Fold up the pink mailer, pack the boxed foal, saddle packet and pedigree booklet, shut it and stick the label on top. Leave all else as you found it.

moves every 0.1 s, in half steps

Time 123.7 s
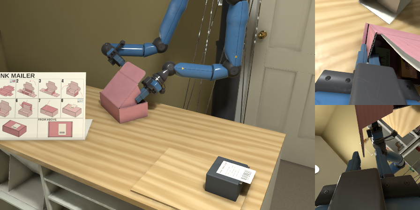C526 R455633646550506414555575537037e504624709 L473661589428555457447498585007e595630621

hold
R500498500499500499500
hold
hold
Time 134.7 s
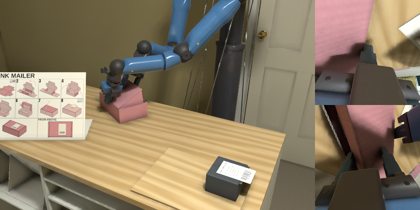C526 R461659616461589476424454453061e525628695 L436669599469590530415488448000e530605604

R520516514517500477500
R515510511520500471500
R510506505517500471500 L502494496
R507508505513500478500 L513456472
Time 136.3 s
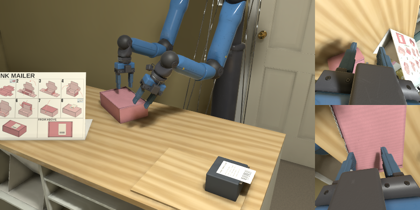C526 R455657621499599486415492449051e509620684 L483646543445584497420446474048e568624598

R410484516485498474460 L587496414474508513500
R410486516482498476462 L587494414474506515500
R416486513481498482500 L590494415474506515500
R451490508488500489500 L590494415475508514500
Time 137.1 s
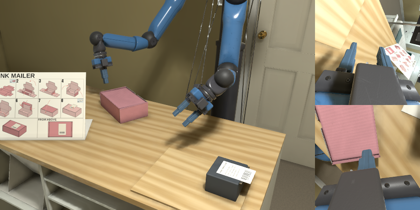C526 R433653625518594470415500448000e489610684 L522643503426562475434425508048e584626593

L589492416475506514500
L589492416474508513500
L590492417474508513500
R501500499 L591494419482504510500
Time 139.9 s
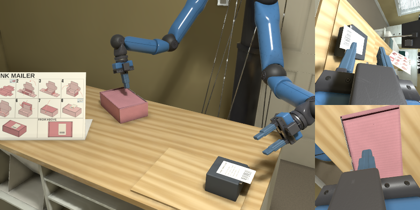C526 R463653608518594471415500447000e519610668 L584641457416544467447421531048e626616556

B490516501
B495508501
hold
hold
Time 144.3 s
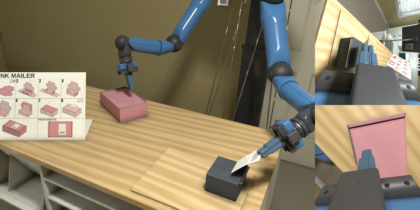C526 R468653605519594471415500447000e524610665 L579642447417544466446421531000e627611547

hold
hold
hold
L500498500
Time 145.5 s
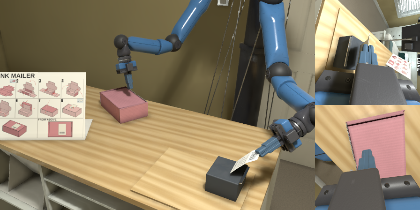C526 R465653607518594471415500447000e520610668 L578642450416543466447421530000e623611550

B513456503
B515448504
B517443505
B517442505
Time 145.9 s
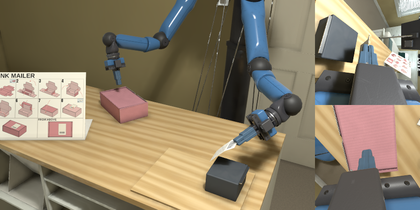C526 R448653623519594471416500446000e503610683 L562642466417544465446421530000e608611567

B517442504
B517444504
L501500499 B516449504
B513457504
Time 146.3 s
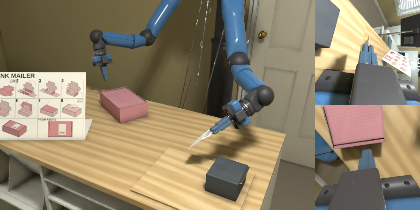C526 R429653638519594471417500445000e483610700 L546642484418544464446421529000e590611584

B510466503
B506478502
B503490501
hold
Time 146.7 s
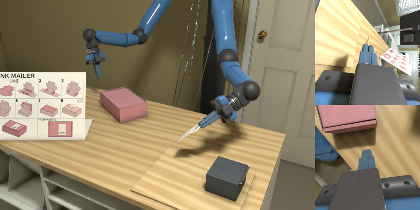C526 R421654645520594471417500444000e475610706 L538641491418544463445422529000e583611592

hold
hold
hold
hold
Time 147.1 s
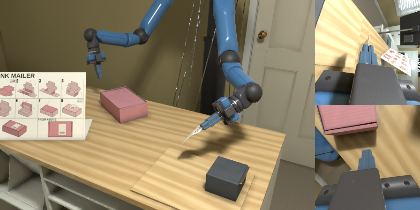C526 R422653644519594471417500444000e475610706 L539642490418543463446421529000e583611591

L474498537500490500500
L455500570500480503500
L445500586500476506500
L439498594500474506500
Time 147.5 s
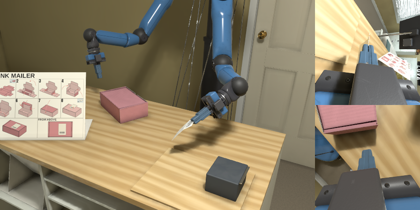C526 R422653644519594471417500444000e475610706 L531642503422542454444420522000e579622610

L435498601498472504500
L433498602498472504500
L433498602500474506500
L435500601500474506500
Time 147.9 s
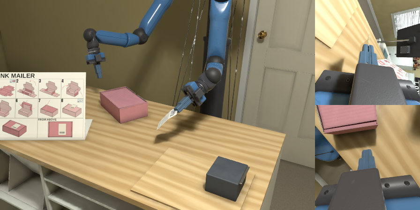C526 R421653645520594471417500444000e475610706 L517642525433540438443419510000e577630638

L441500596500474506500
L448498583500476506500
L453498577498480504500
L453500574500482503500
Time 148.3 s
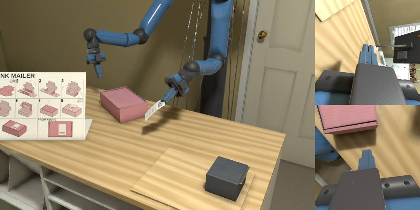C526 R422653645519594471417500444000e475610706 L505641545444538426444417500000e584630653

L455500572501480504500
L455500572501480504500
L449500581498478504500
L444500590498474504500
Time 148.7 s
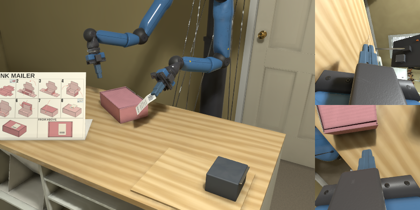C526 R422653644519594471417500444000e475610706 L494642563456537418447416491000e588630652

L441498596500472506500
L438498598500472506500
L436498600501472504500
L436498602501472504500
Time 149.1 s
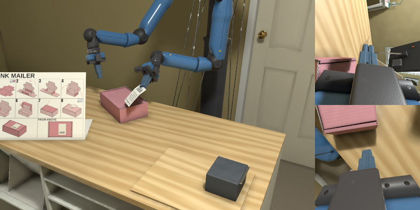C526 R422653644519594471417500444000e475610706 L481641585473535410454414481000e576630647

L434500604501476504500
L436502602501482501500
L436510602503490500500
L440524598503496500500
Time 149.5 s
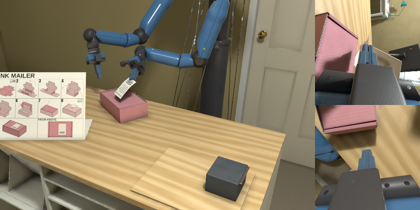C526 R422653645519594471417500444000e475610706 L467642609484534407459412475000e555627651

L463562576
L489594548501500499500
L500580521
L501546504
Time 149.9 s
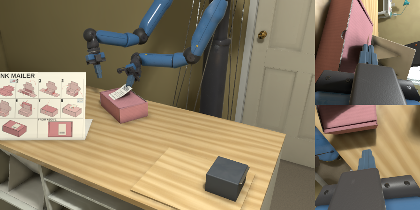C526 R422653645519594471417500444000e475610706 L462657621485534407459412475000e548624656

L501520499
hold
hold
hold
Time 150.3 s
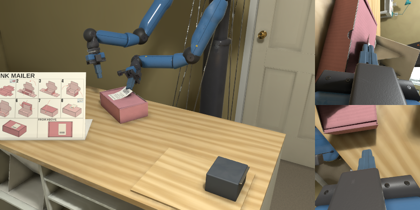C526 R422653645519594471417500444000e475610706 L463660621485534407459413474000e547624656

hold
hold
L500500497
hold
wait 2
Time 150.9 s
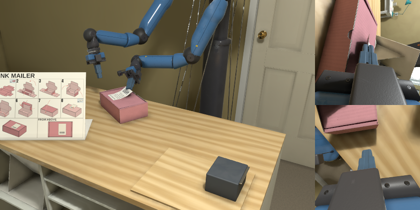C526 R422653645519594471417500444000e475610706 L462660621485535407458413474000e548624656

R525504459
R550508421500502500500
R559508407
R559508407500502500500
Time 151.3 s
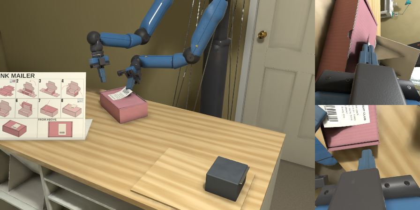C526 R430655631519594471417500445000e478609700 L462660621485535407458413474000e548624656

R559510407500504500500
R558512411
R550530424
R539546439499502501500
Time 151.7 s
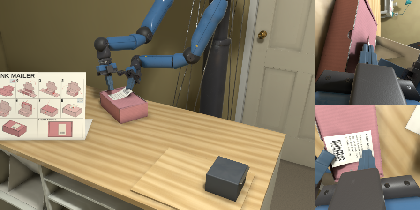C526 R442659611519594471416501446000e482604689 L462660621485535407459413474000e548624656

R522540464
R506524489
R499510501
L499500501500500500514
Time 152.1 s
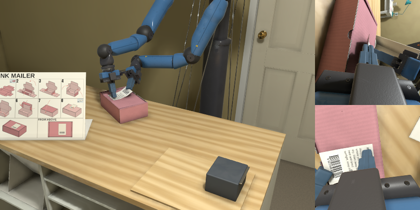C526 R445665606518594471415500447000e482602686 L462660621485534407459413474000e547624656

hold
hold
hold
hold
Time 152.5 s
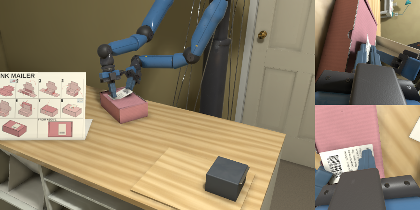C526 R445665606518594470415500447000e483602687 L462660621485534407459413474014e547624656

hold
L502496506
L506486537
L512478564501502501500
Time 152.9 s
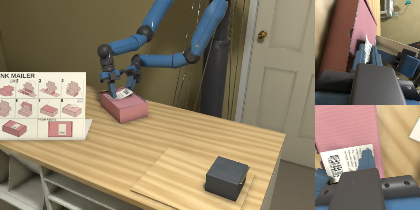C526 R445665606518594471415500447000e483602687 L463659625485535407458413474014e548624657

L520488541510518505500
L530506500521536508500
L538512480526544511500
L541514474530550513500
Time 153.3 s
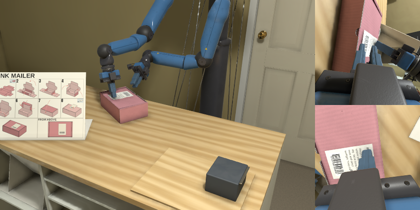C526 R445665606518594470415500447000e482602687 L469658628462545419457414472014e568630651

L538520474533558513500
L535520477533560516500
L522518489526548514500
L506520500518534511500
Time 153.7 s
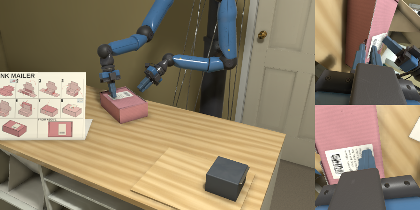C526 R445665606518594471415499447000e482602687 L477663624430555454454417470014e597629646

L496526504515526508500
L497530503515524505500
L498528504514526506500
L500526503514526506500
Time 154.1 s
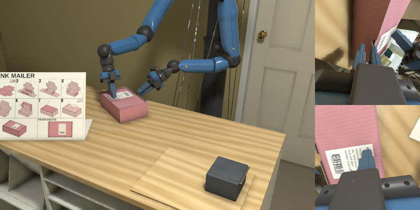C526 R445665606518594470415500447000e483602687 L476668625420555476452418470014e602628651

L499522501514524506500
L492512497
R503506503 L486504494501504501500
R518506514
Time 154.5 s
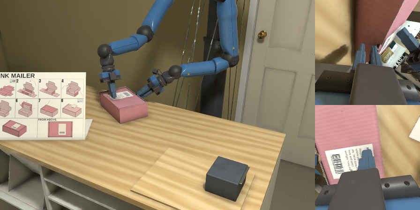C526 R445665606518594470415499447000e483603687 L475671624416554488451418470014e600628653

R537506526 L497500500
R545508532
R548508533
R548508533
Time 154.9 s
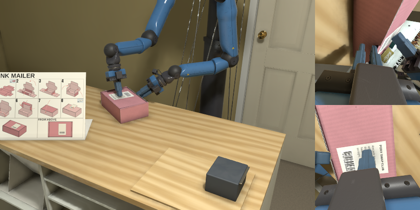C526 R453665611517594470415499447000e490611694 L474671624417554488451418470014e599628653

R545508530
R545508530
R544504528
R529492520
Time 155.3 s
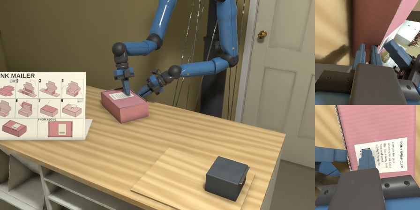C526 R462665617517594470415499447000e497618701 L474671624416554488451418470015e599628653

R512480508
R503484500
hold
hold
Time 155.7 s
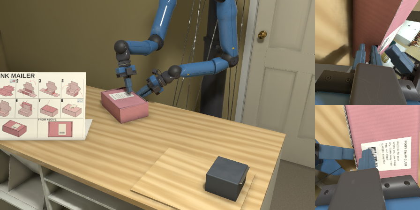C526 R464663618518594471415500447000e498619701 L474671624416554488451418470015e599628653

R455496489500502500500
R412494476
R398500470499502499500
R407510473500502500500
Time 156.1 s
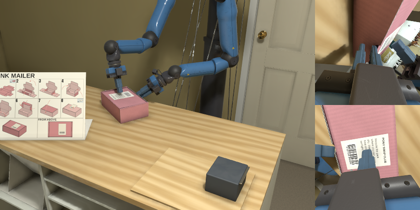C526 R449662614518594470415500448000e488611694 L474671624417554488451418470014e599628653

R443516487
R482518498500502500500
hold
hold
